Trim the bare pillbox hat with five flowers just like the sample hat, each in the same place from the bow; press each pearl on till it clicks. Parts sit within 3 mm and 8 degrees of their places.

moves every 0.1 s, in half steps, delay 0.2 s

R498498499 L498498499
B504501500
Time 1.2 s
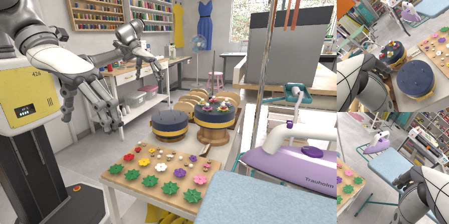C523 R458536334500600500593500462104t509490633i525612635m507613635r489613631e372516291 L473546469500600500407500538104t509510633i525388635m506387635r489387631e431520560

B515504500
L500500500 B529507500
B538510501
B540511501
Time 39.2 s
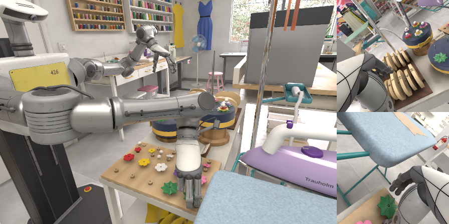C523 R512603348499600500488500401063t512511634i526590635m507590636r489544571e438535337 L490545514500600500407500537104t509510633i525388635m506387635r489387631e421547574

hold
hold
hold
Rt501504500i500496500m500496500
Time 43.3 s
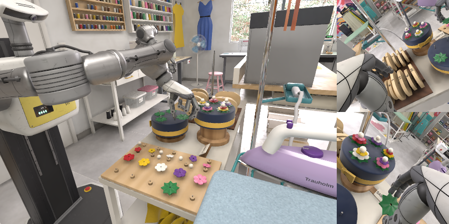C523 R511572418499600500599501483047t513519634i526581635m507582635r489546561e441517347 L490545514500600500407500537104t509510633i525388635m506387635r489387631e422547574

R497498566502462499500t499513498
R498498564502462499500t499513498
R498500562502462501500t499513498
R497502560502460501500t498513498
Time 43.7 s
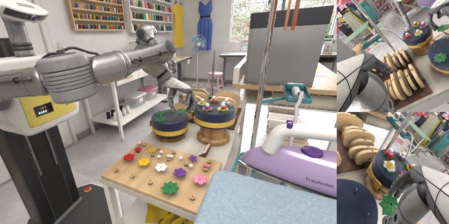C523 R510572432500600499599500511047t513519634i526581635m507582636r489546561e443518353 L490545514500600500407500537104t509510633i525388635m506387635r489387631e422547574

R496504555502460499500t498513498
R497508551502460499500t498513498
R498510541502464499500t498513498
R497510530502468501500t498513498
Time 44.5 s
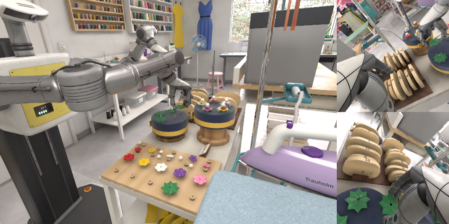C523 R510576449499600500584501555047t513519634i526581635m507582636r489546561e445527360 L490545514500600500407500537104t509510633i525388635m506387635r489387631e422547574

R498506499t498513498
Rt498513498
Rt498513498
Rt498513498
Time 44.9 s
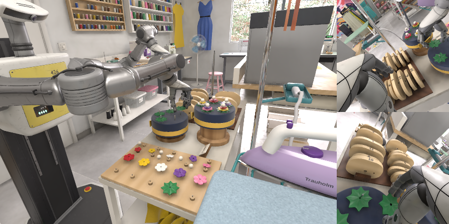C523 R510577450500600500582500557047t513519634i526581635m507582636r489546561e445528360 L490545514500600500407500537104t509510633i525388635m506387635r489387631e422547574

Rt498513498
R499500498500498500500t498513498
R501502498500494500500t498513498
R500504500500494500500t498513498
R498506499t497513498
R496508501t497513498
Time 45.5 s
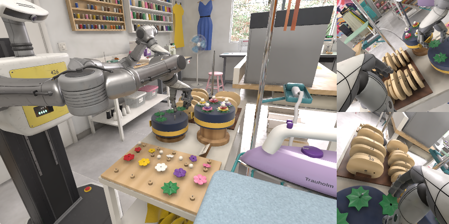C523 R511578449500600500580500559047t513519634i526581635m507582636r489546561e445529361 L490545514500600500407500537104t509510633i525388635m506387635r489387631e422547574

R496510499t497513498
R496510499t497513498
R498508499t497513498
R498508499t497513498
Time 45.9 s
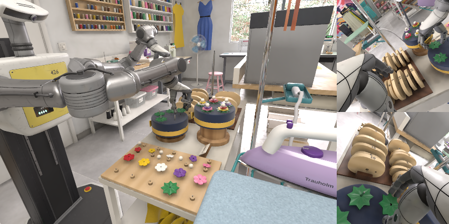C523 R510580450500600500580500560047t513519634i526581635m507582636r489546561e445531361 L490545514500600500407500537104t509510633i525388635m506387635r489387631e422547574

R496510499t497513498i500494499
R496510499t497513498
R496508499t497513498
R498506499t497513498
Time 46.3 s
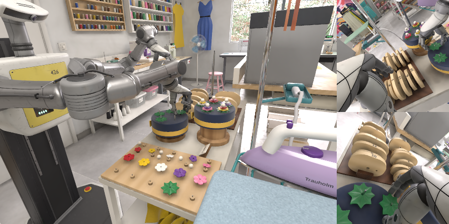C523 R510583450500600500580500560047t513518634i526581635m507582636r489546561e444532361 L490545514500600500407500538104t509510633i525388635m506387635r489387631e422547574

Rt497513498
Rt497513498
Rt497513498
Rt497513498
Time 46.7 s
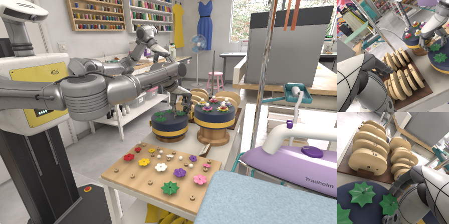C523 R510584450500600500580500560047t513518634i526581635m507582636r489546561e444533361 L490545514500600500407500538104t509510633i525388635m506387635r489387631e422547574

Rt498507499i500497500m500496499
Rt500501500i500499500m500499500
Rt500499500i500501500m500501500
hold
Rt500499500i500501500m500501500
Ri500502500m500501500
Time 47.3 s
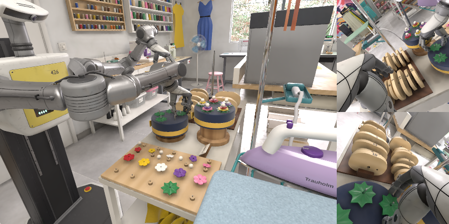C523 R511584450500600500580500560050t513516634i526582635m507583636r489546561e444532361 L490545514500600500407500537104t509510633i525388635m506387635r489387631e422547574

Rt499495500i500505500m500505500
Rt499494500i500508500m500507500r500498505
Rt499496500r500497507
Ri499503500r500497507
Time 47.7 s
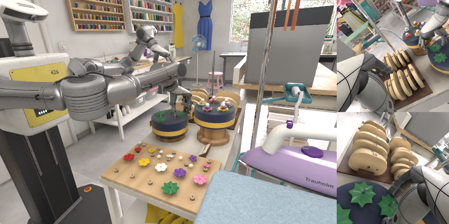C523 R511584450500600500580500560061t512512634i526589635m507589636r489545563e444532361 L490545514500600500407500537104t509510633i525388635m506387635r489387631e422547574

Rr500499506
hold
R496492499m499500499
R496482499
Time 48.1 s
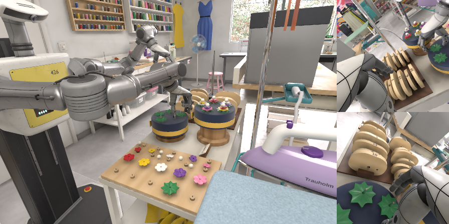C523 R511584450500600500580500560063t512511634i525590635m507591636r489543570e444532361 L490545514500600500407500537104t509510633i525388635m506387635r489387631e422547574

R496468493500502500500
R495454482500508500500e500482494
R490446462500514500500
R486448433500518500500
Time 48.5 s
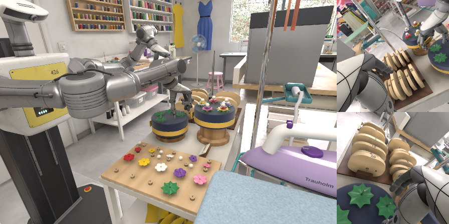C523 R510578448500600500582500558063t512511634i525590635m506590635r489543571e444530359 L490545515500600500407500537104t509510633i525388635m506387635r489387631e421547574

R482458411500522500500
R481470396500522500500
R479482387500522500500
R480492384499522502500
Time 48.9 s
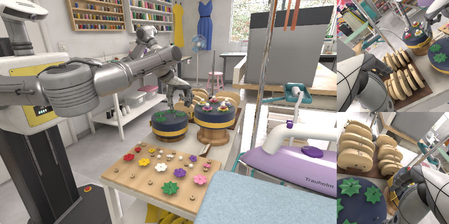C523 R508570432500600500589500546063t512511634i525590635m506590635r489543571e441523345 L490545514500600500407500538104t509510633i525388635m506387635r489387631e421547574

R478500385499522502500
R478506385499522502500
R478512385499522502500
R480516386499522502500
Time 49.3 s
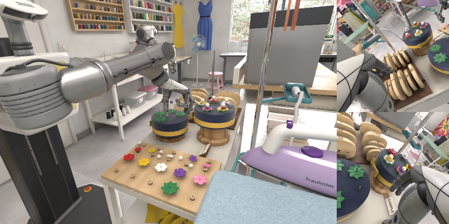C523 R504569409501600501595499531063t512511634i525590635m506590635r489543571e433522326 L490545514500600500407500538104t509510633i525388635m506387635r489387631e421547574

R479524387499520502500e453514434
R478528389498520501500e452522438
R480534392499520502500e449520441
R480538392499522502500e447516445
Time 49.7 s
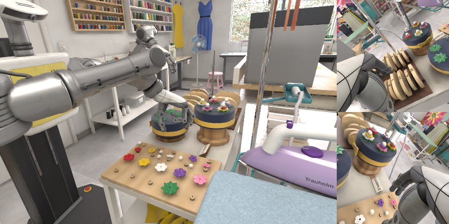C523 R501574386500600500599500517063t512511634i525590635m506590635r489543571e423524311 L490545514500600500407500538104t509510633i525388635m506387635r489387631e421547574

R481550396500522500500
R482556405498520499500
R483564418498520499500
R487566438499518502500
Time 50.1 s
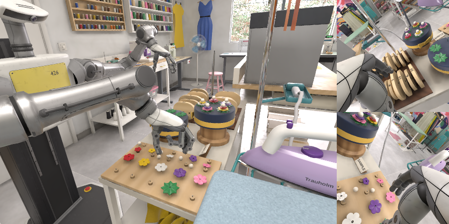C523 R497584365500600500600500502063t512511634i525590635m506590635r489543571e412528300 L490545514500600500407500538104t509510633i525388635m506387635r489387631e422547574

R490560462500512500500
R495548480500508500500
R496532493
R496520499498502499500
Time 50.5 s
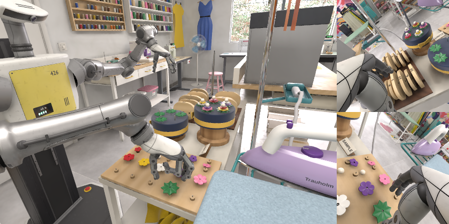C523 R496596356500600501600500492063t512511634i525590635m506590635r489543571e408534297 L490545514500600500407500538104t509510633i525388635m506387635r489387631e422547574

R498508499
hold
hold
hold
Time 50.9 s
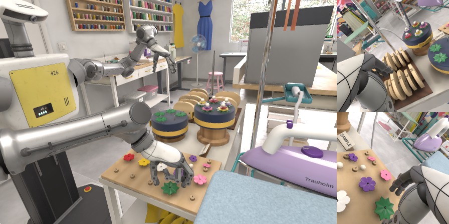C523 R496599355500600500600500491063t512511634i525590635m506590635r489543571e408535297 L490545514500600500407500538104t509510633i525388635m506387635r489387631e422547574

R496508501
R493518502
R496524501
R498522499
R498516499
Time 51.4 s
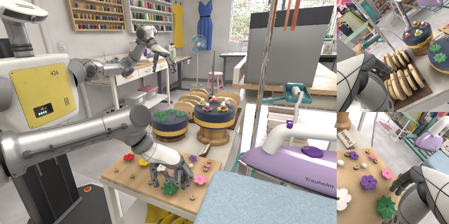C523 R495602356500600500600500491063t512511634i525590635m506590635r489543571e408537297 L490545514500600500407500538104t509510633i525388635m506387635r489387631e422547574

R496510499
hold
hold
hold
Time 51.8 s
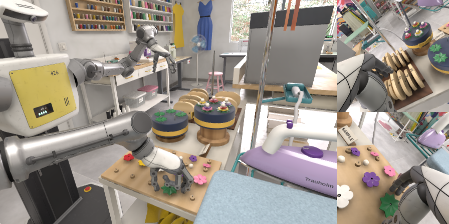C523 R495605356500600500600500491063t512511634i525590635m506590635r489543571e408539298 L490545514500600500407500538104t509510633i525388635m506387635r489387631e422547574

Rt501503500i500497500m500497500
Rt501505500i500495500m500495500
Ri500495500
Rt501504500i500495500m500495500
Rt501504500i500495500m500495500
Rt501504500i500495500
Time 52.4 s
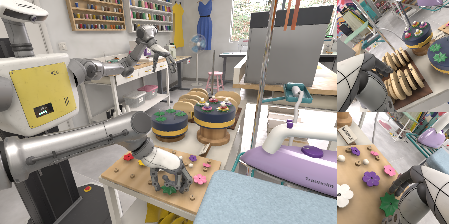C523 R495605356500600500600500491053t513516634i525585635m506585635r489543571e408539298 L490545514500600500407500537104t509510633i525388635m506387635r489387631e422547574

Rt500499500i501500500m500496500
Ri500501500m500495500
Rt500503500i500498500m501500500
Rt501509499i499495499m500498499r500501499
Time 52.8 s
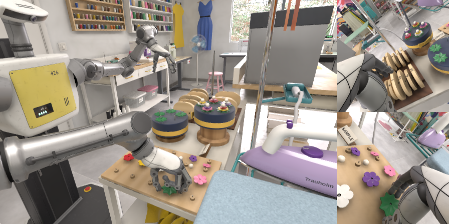C523 R495605356500600500600500491050t513516634i526583636m506580635r489543571e408539298 L490545514500600500407500538104t509510633i525388635m506387635r489387631e422547574

Rt501514498i499493499m500496498r500500497
Rt501513498i499493499m500494498r500500497
R498492499t501513498i499492499m500494499r500500497
R498482499t500512498m500494499r500500497
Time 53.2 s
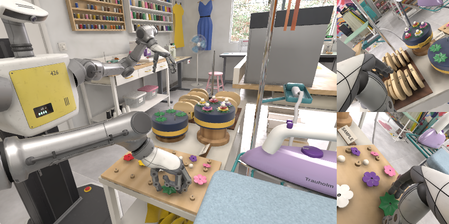C523 R495605356500600500600500491047t513518634i525582635m506580635r489543569e408539298 L490545514500600500407500538104t509510633i525388635m506387635r489387631e422547574

R498468506t500512498r500500497
R499454516500496500500t500512499r500501497
R501446538500492500500t500513499r500501497
R505444562500490500500t500513498r500501497
